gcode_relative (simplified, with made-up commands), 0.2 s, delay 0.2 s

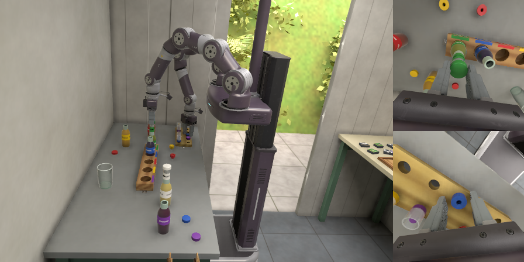R 220 -287 31, -1 1 -100, -70 71 1, 44. L 430 -63 191, 0 0 -100, 1 100 0, 32. Base. Camera 334 1348 744, -9 -92 -39, -99 7 8

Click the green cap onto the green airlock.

T1 G91 G1 X0.0 Y0.0 Z0.0 A-0.1 B-0.2 C0.0 S43.9
T2 G91 G1 X0.0 Y0.0 Z0.0 A0.0 B0.0 C0.0 S22.1
